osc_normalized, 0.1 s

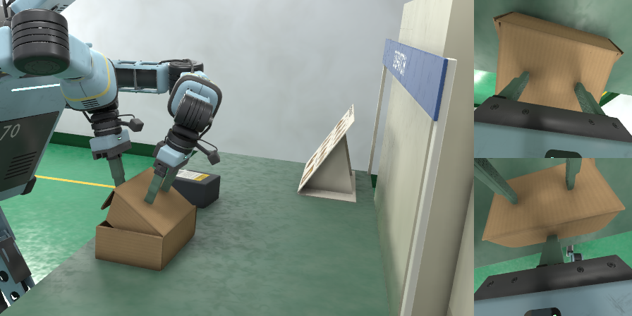R 372 37 143, 28 4 -96, 13 -99 0, 0. L 466 52 138, -34 -4 -94, 13 -99 0, 90. Base. Camera 1068 -1090 552, -33 91 -24, 93 36 9

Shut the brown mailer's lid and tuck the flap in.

[0.040, 0.007, -0.025, 0.013, -0.045, 0.001, 0.99, 0.000, 0.000, 0.000, 0.000, 0.000, 0.000, -0.64, 0.000, 0.000, 0.000]
